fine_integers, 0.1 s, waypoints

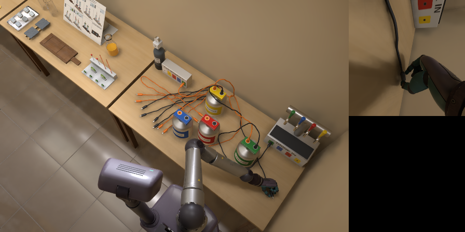R 492 -256 798, -28 -66 -69, 91 -42 3, 11, tips 15 29 124, 15 65 125, 6 43 74, -10 40 66, -21 39 59. Base. Camera -78 -83 2588, 31 29 -91, 63 -77 -4
49162,-25569,79838,21507,13606,-8914,1087,1488,2855,12401,1494,6535,12543,631,4349,7412,-963,4031,6570,-2113,3869,5921,0,0,0

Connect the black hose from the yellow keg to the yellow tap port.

49107,-25530,78966,21505,13614,-8908,1001,1557,2843,12402,1477,6507,12538,623,4362,7436,-967,4043,6497,-2153,3894,5835,-4,-3,1
